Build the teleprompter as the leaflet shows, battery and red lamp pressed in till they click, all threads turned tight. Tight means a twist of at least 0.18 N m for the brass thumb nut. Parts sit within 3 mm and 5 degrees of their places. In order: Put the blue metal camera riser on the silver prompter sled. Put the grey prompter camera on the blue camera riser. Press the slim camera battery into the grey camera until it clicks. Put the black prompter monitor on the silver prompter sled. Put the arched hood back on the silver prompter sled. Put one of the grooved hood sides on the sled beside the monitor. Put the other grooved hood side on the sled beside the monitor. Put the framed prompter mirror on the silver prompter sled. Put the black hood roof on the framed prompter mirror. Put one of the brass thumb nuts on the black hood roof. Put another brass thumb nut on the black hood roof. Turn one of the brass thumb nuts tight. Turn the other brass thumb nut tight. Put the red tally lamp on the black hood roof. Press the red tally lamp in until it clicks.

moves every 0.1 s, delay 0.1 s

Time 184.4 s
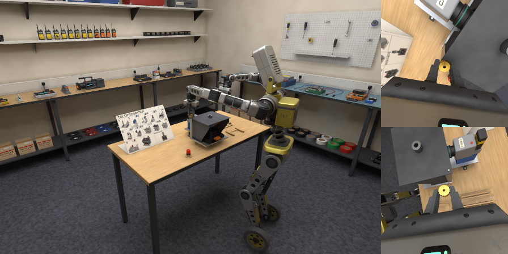C524 R552649720457582463436501577026e646603761 L496663678500600500587500450025e534604617

R475516493492500511500
R488507497496500506500
R496502499
hold
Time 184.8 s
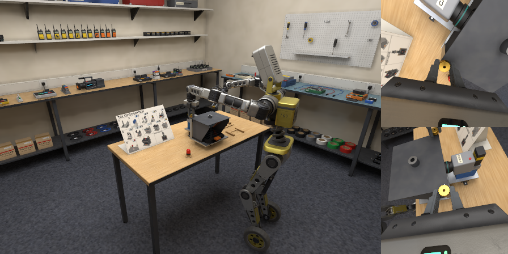C524 R543655718446571454436500577026e642613762 L496663678500600500587500450025e534604617

hold
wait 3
R495501496
R491503492
R489504490
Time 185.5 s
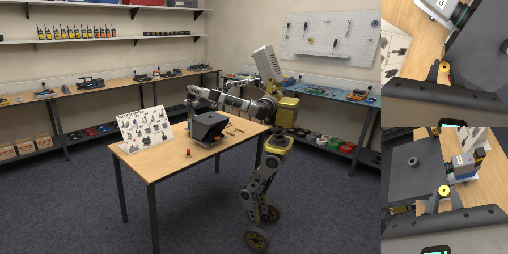C524 R542656716446571454435500576026e641613761 L496663678500600500587500450025e534604617

R490504491501500500500
R494505494
R498505498
R500506501
